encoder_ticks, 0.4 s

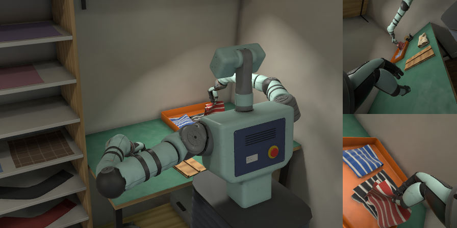R joints 81 55 -67 54 100 -66 28, 697 -328 123, -12 -2 -99, 98 13 -12, 0, tips 13 27 104, 16 39 104, 2 37 105. L joints -36 78 29 137 121 -40 -32, 325 287 142, 18 -25 -95, -56 77 -31, 30, tips 13 -18 105, 18 -60 106, 4 -60 105. Torso joints 196. Base. Camera -900 845 1013, 78 -44 -44, -48 -87 2
2975,2674,1286,2665,3190,1300,2369,0,13,27,104,16,39,104,2,37,105,1638,2941,2381,3610,3420,1596,1679,30,13,-18,105,18,-60,106,4,-60,105,196,0,0,2048

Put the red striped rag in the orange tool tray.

2973,2621,1297,2573,3167,1352,2323,0,15,44,98,16,27,99,4,31,101,1638,2941,2381,3610,3420,1596,1679,30,13,-18,105,18,-60,106,4,-61,106,196,0,0,2048
